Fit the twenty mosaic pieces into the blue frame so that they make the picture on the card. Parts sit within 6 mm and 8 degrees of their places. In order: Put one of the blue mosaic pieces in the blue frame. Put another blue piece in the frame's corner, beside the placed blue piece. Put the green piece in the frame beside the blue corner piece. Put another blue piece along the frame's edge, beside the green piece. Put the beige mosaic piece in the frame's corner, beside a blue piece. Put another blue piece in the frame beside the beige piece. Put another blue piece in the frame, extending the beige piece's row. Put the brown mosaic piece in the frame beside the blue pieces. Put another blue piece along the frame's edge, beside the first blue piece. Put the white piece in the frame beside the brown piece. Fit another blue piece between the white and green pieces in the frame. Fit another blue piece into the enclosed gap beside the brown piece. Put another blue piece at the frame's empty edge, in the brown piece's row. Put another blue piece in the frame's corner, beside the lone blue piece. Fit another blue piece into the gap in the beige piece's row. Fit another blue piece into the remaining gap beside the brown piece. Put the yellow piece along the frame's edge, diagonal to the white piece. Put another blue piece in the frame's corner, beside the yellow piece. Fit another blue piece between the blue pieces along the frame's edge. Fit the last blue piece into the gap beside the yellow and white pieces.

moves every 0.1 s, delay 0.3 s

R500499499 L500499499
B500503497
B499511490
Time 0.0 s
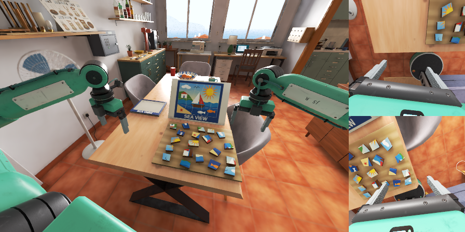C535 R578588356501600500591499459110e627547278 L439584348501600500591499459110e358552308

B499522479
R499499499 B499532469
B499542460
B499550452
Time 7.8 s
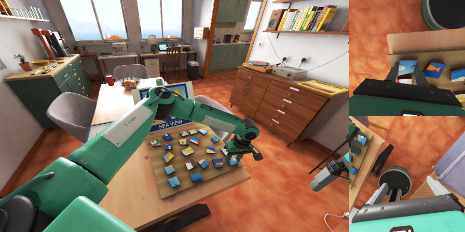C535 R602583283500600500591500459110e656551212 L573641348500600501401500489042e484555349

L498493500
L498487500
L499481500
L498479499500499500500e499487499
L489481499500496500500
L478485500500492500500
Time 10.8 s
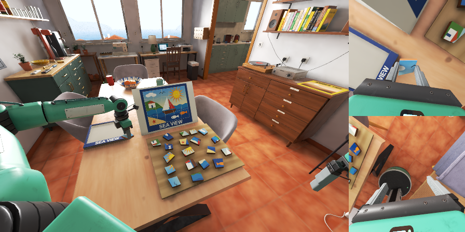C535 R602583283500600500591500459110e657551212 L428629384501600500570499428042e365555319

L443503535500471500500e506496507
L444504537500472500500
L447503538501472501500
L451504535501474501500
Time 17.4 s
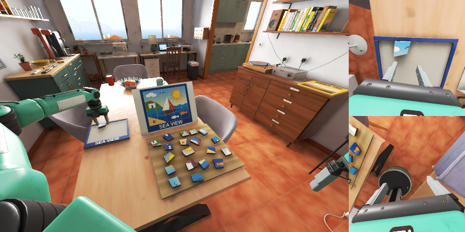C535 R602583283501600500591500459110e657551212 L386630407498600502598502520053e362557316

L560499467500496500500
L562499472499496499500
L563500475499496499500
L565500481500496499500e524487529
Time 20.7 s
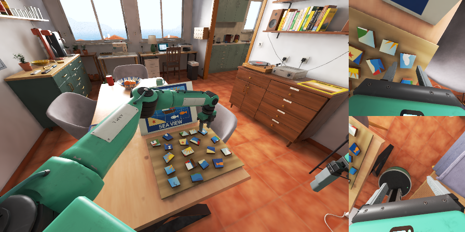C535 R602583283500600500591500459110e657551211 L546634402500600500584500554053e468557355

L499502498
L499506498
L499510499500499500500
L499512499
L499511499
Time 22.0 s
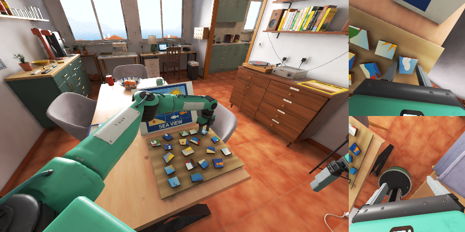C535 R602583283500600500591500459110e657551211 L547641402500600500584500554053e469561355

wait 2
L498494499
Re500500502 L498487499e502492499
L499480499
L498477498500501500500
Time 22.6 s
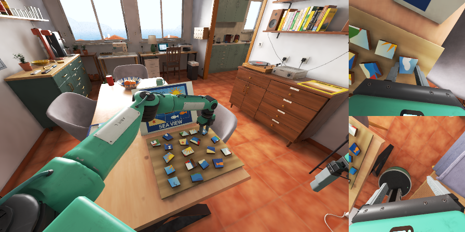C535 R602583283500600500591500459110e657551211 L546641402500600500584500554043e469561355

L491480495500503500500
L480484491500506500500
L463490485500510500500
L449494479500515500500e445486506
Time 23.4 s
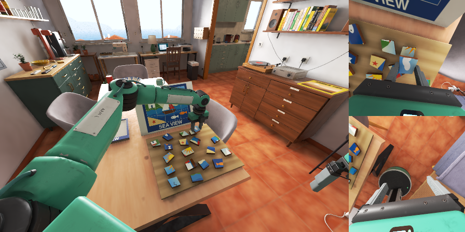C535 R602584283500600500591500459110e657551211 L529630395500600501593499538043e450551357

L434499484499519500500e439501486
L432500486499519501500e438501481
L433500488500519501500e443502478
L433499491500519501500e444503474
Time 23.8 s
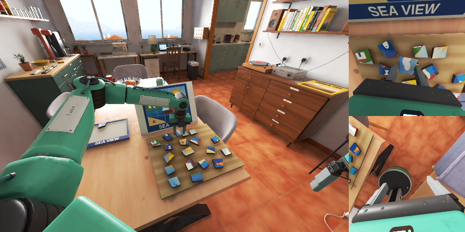C535 R602583283500600500591500459110e657551211 L502629386500600501599500511043e422547355

L432500494499519501500
L432499497499519501500
L432500500500519501500
L432499502500518500500
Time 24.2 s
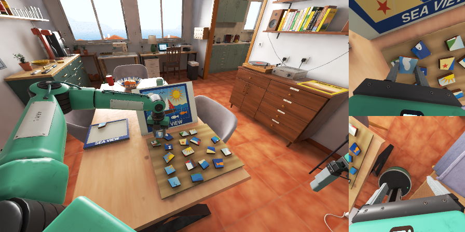C535 R602583283500600500591500459110e657551211 L474629381500600501599500483043e395548345

L432499505500518501500e462509464
L434499508500519501500e469509467
L435499511499519501500e476508471
L435499514499519501500
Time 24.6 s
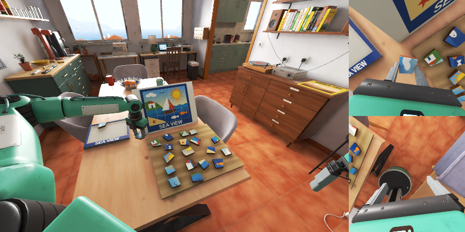C535 R602583283500600500591500459110e657551211 L441630382500600501588500453043e370554325

L437499518500518500500
L437500520500518501500
L438501522500519501500
L439502524501519501500
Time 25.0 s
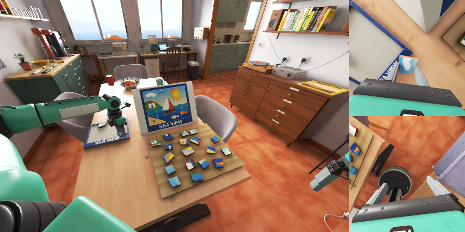C535 R602583283500600500591500459110e657551212 L417629387500600500574500433043e362557316

L440504527501519500500
L442504529501518500500e509495511
L445504531501518501500
L450503531501517501500
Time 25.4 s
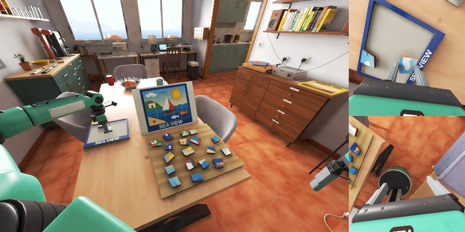C535 R602583284500600500591500459110e657551212 L390631397499600500553500415043e359559311

L459503526500514501500
L470501520501511501500
L483499513501507501500
L493498506
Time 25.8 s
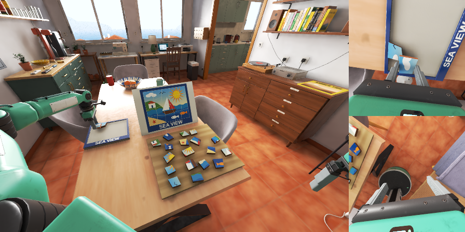C535 R602583284501600500591499459110e657551212 L367633410500600500530500404043e363558317

L499498502501501500500
hold
hold
hold
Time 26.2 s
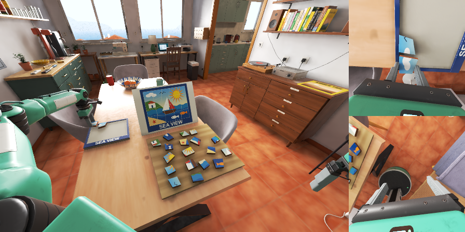C535 R602583283501600500591500459110e657551211 L360634415499600500521501402043e368558323

hold
hold
L502498498
L503498498
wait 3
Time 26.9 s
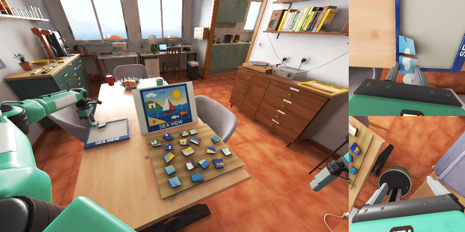C535 R602583283501600500591500459110e657551211 L360634415499600501521501402043e368558323

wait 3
L500499499
L499500500499499501500
L500502501
L500503500
L500503499
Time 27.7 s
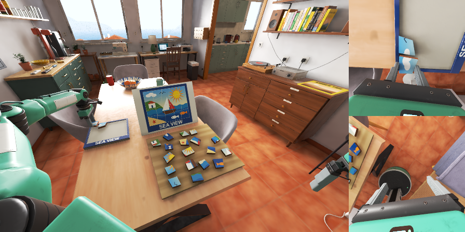C535 R602583283501600500591500459110e657551212 L360634415499600500522501402043e369558324

L500502499
L501502499
L501503499
L501503498
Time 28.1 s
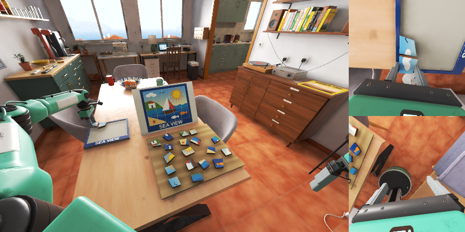C535 R602583283501600500591500459110e657551211 L360636415498600500522500402043e369559325

L500503498
L500503499
L500503500
L501502500
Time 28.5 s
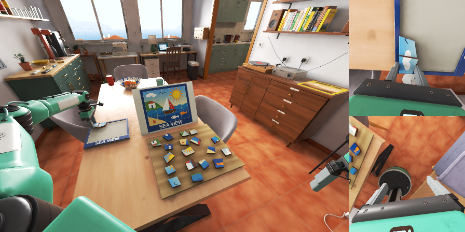C535 R602583283501600500591500459110e657551211 L360638415498600500522500402043e370559325

L500502499
L500498499
hold
hold
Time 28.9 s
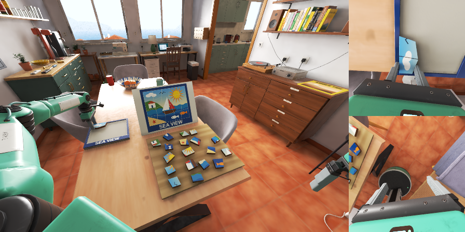C535 R602583283501600500591500459110e657551211 L360640415498600500522500402043e370560326

hold
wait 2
L501498498500500500510
L501498498500500500508
L500498499
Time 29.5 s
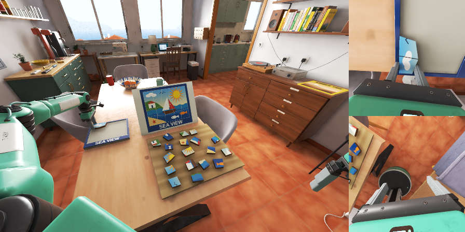C535 R602583283501600500591500459110e657551211 L360640416498600500522500402043e370560326

hold
hold
hold
L501494499
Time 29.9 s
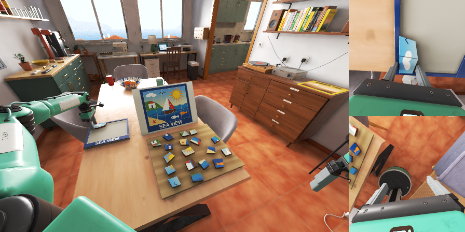C535 R602583283501600500591500459110e657551211 L360639415498600500522500402051e370560326

L501489498501500500507
L502484497
L505481494500502500500
L517482483500507500500
L529486472500512500500
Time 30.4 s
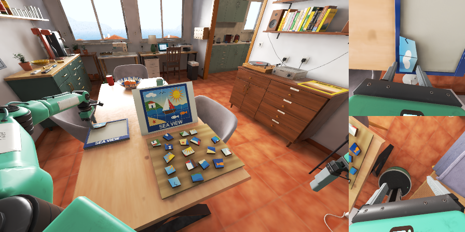C535 R602583283500600500591500459110e657551211 L360637415498600500522501402058e370559325

L540491463500516500500
L549495459500520500500
L555498459499521500500
L558499461499521499500
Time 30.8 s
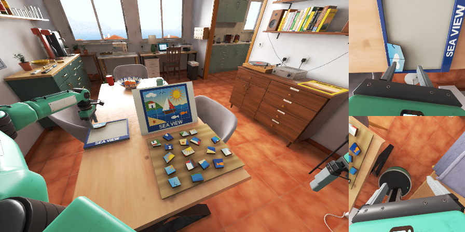C535 R602583283501600500591499459110e657551212 L372631405498600501506501400058e361559313

L561500464499521499500
L562499469499521499500
L565500473499521500500
L567501476499521500500e512493521
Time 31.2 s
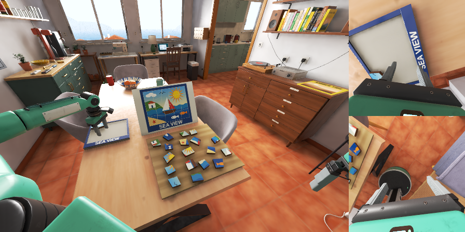C535 R602583284500600500591500459110e657551212 L393630391499600501479501402058e356561306

Re499498500 L569502481500521499500e518490529
L569503485500522499500e524488535
L568502490500521499500
L570503493499521499500
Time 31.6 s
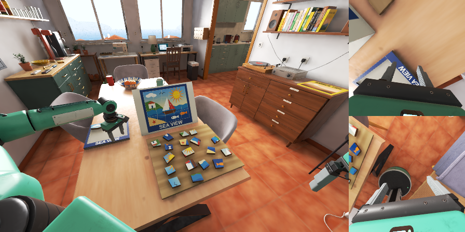C535 R602584284501600500591499459110e657551212 L421631380499600501450500413058e358561310

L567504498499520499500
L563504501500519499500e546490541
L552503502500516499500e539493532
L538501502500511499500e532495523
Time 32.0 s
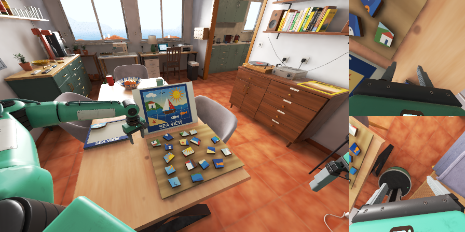C535 R602584284500600500591500459110e657550211 L453633377500600500423500436058e375555331

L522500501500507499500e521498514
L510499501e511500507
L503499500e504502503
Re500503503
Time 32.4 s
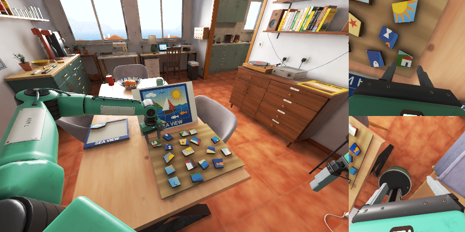C535 R602583283500600500591500459110e657550211 L470634377500600500413500450058e387552340

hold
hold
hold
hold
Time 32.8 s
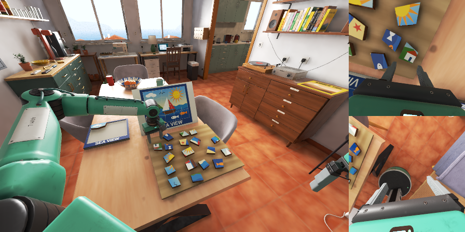C535 R602583283501600500591500459110e657550211 L471634378501600500413501451058e389553342

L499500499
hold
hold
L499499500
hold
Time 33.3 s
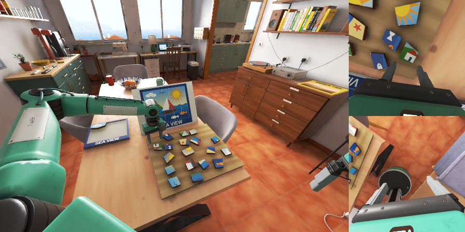C535 R602583283500600500591500459110e657551212 L471634378501600500413501451058e389553341

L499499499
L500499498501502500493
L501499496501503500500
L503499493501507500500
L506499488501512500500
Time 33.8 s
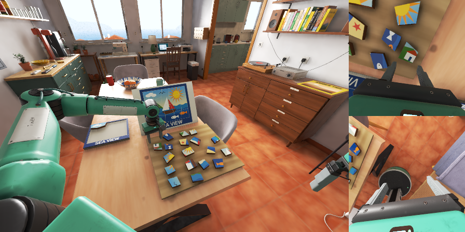C535 R602583283500600500591500459110e657551211 L471634378501600500413501451058e389553341

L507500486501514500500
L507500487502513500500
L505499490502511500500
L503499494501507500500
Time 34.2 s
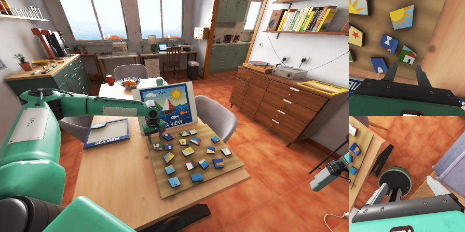C535 R602583283500600500591500459110e657551211 L473634374501600502407501464051e389553341

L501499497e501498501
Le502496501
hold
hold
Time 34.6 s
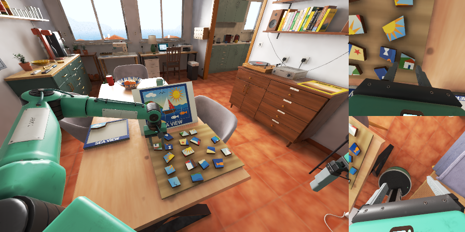C535 R602583283500600500591500459110e657551212 L475634371501600504403502476051e389553342

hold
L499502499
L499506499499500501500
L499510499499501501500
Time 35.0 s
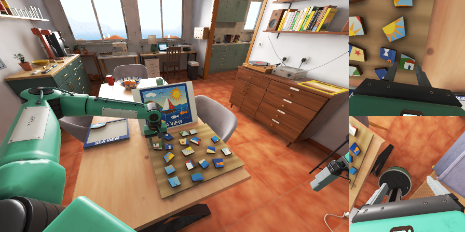C535 R602583283500600500591500459110e657551212 L475634371501600503403502476051e389552342

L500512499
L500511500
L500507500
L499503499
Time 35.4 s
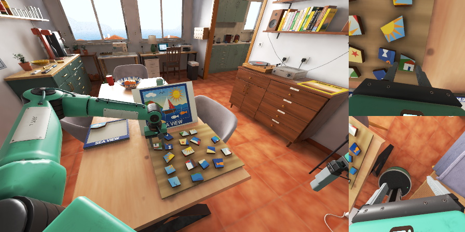C535 R602583283500600500591500459110e657551212 L475637371500600502403501477051e390553342

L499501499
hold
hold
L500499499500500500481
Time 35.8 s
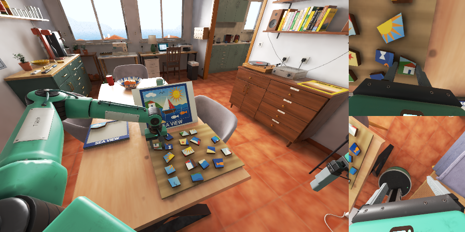C535 R602583283500600500591500459110e657551212 L475640371500600502403501477051e391554343

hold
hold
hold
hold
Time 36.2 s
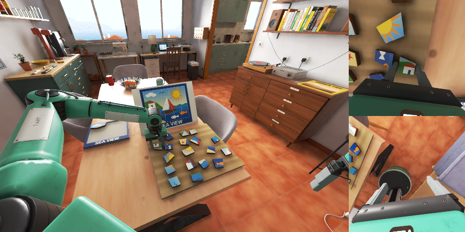C535 R602583283500600500591500459110e657551212 L475640371500600502403501477048e391554343

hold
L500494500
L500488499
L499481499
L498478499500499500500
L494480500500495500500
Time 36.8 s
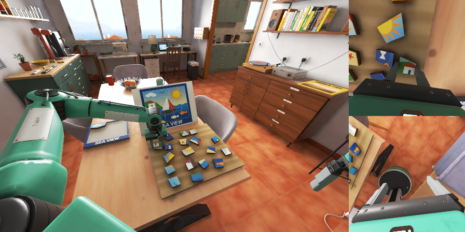C535 R602583283500600500591500459110e657551211 L475638371500600502403501477045e390553342

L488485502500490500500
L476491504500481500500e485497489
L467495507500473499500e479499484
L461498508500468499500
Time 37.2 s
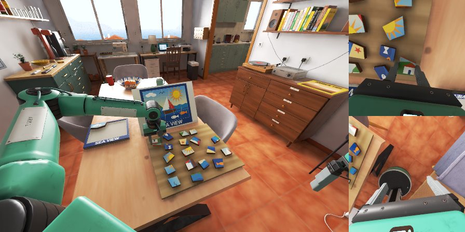C535 R602583283500600500591500459110e657551212 L473631371500600502404501472045e388552341

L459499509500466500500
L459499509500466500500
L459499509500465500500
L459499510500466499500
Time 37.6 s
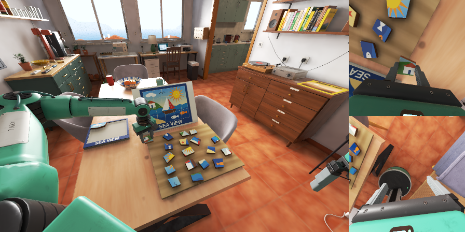C535 R602583283500600500591500459110e657551212 L459629375501600502423502436045e379552334

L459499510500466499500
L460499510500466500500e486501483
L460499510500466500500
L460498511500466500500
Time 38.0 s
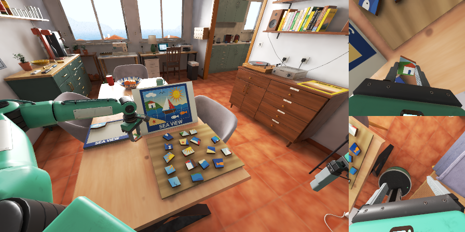C535 R602583283500600500591500459110e657551212 L441629379501600502465502406045e369555324

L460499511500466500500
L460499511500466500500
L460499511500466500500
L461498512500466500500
